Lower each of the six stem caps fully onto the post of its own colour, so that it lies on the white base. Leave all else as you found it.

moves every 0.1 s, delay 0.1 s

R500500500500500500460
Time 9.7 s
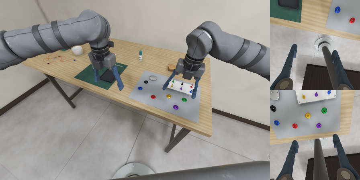C549 R557602338500600500592500461124e631555304 L471597345500600500592500461124e396540308

R502506501501499500460
R506514503502496499460
R511527505504493499500
R515539508506490498500
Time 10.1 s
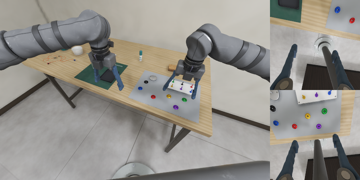C549 R558606338501600502593500464108e633556303 L471597345500600500592500461124e396540308

R517549509508488498460
R518556510509487498460
R516555508509487498467
R513550506509488498500
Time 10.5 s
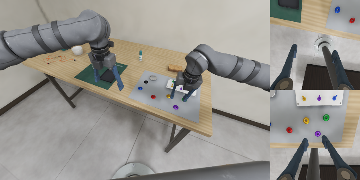C549 R564623341502599511597500478036e637562297 L471597345500600500592500461124e396540308

R509540504507490498500
R505529503505492499500
R503518502
R501509501502498500500
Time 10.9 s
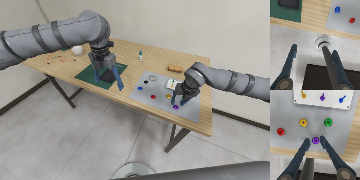C549 R566634343502599517599500488036e639566293 L470597345500600500592500461124e396540308

hold
hold
hold
R500505500500500500495
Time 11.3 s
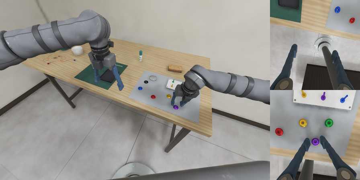C549 R566635343502598518599500488036e639566293 L471597345500600500592500461124e396540308

R499509500
R499512500
R499512500
R500511499
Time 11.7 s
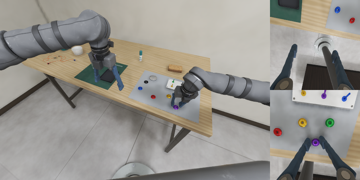C549 R566639343502598518599500488031e639568293 L470597345500600500592500461124e396540308

R500510499
R500508498
R500507499
hold
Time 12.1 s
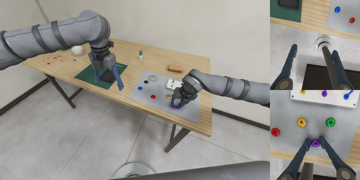C549 R566640343502598518599500488031e639568293 L470597345500600500592500461124e396540308

hold
hold
R500507498500500500493
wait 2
R500507498499500500504
hold
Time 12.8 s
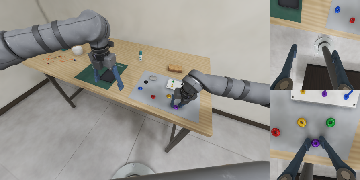C549 R566640343503598519599500488028e639568293 L471597345500600500592500461124e396540308

hold
R500507499499504500500
R501507499500512500500
R501507498500519500500
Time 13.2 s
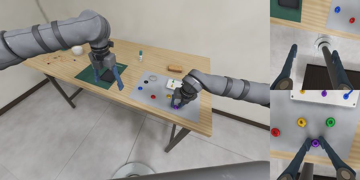C549 R566640343503598518599500484028e638569293 L470597345500600500592500461124e396540308

R502507498500523500500
R502505498499520500500
R502501500499514500500
R501498500
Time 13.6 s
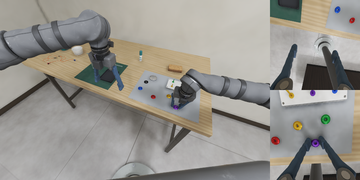C549 R567640342507598516593500462028e637570295 L471597345500600500592500461124e396540308

R501495501
R500494501
hold
R500497500
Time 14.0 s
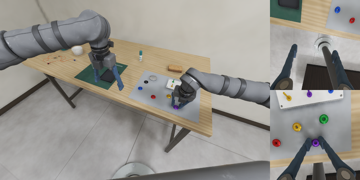C549 R567639342507598517592500461025e637569295 L471597345500600500592500461124e396540308

hold
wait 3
R500501500500500500506
R501501500
R501503500
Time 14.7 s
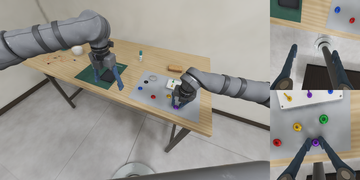C549 R567638342507598517592500461025e637569295 L471597345500600500592500461124e396540308

R501504500
R500507500
R500508499
R500508499
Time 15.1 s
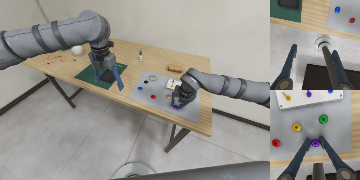C549 R567640342507598517592500461031e637570295 L471597345500600500592500461124e396540308

R500508498500500500494
hold
R500508498500500500493
R500508498499500500504
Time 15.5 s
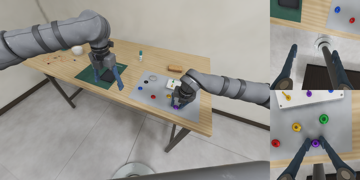C549 R567640343507598517592500461031e637570295 L471597345500600500592500461124e396540308

R500508498499498500500
R499508499499492500500
R498508499500485500500
R498508499500478500500
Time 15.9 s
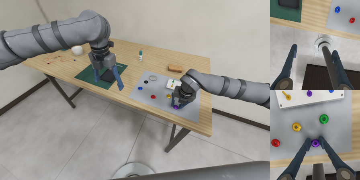C549 R567640342507598517593500464028e637569294 L470597345500600500592500461124e396540308

R498508499500477500500
R499504499500482500500
R500500501
R501497501
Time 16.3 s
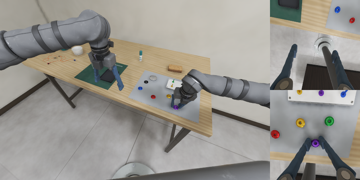C549 R566640343503598518599500486028e639568293 L471597345500600500592500461124e396540308

R501494501
hold
R500496500
hold
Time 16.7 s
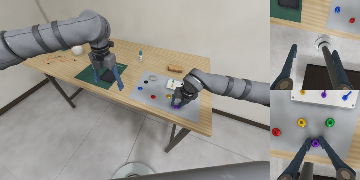C549 R566639343502598519599500488028e639568292 L470597345500600500592500461124e396540308

R500499500
hold
hold
R501490502
R502480505
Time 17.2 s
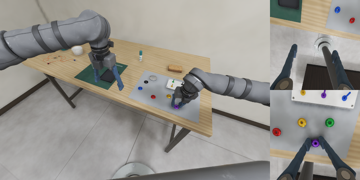C549 R567637343502598519599500488027e639567292 L471597345500600500592500461124e396540308

R507469514
R512466525499500500500
R519473539
R524484550
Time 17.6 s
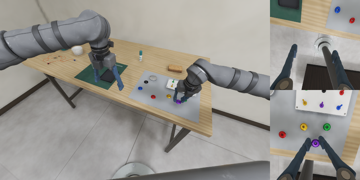C549 R570628350502598518599500488027e639563293 L471597345500600500592500461124e396540308

R527494557
R528499559
R527500554
R523500546
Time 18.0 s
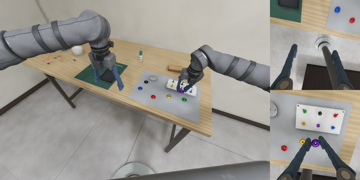C549 R578627368502599517599500488027e636562298 L471597345500600500592500461124e396540308

R517500535
R512500524
R507501513
hold
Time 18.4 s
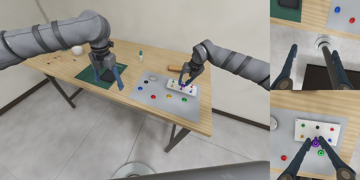C549 R583626378502598517599500488027e634562301 L471597345500600500592500461124e396540308

hold
hold
hold
R500504500
R500508501
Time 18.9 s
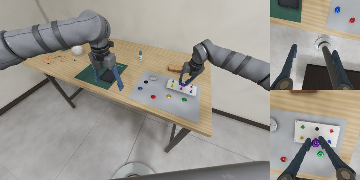C549 R583627378502598518599500488027e634562301 L471597345500600500592500461124e396540308

R499510501
R499510500
R500509500
R500509500
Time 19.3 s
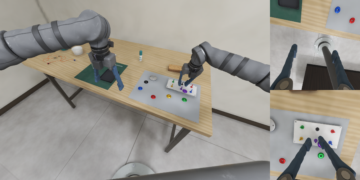C549 R583630378502598518599500488025e633564301 L471597345500600500592500461124e396540308

hold
R500504500
hold
hold
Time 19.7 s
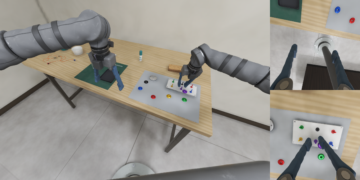C549 R583632378502598518599500488025e633564301 L471597345500600500592500461124e396540308

R500499500500504500511
R500497500500508500500
R501496500500513500500
R502495499500517500500
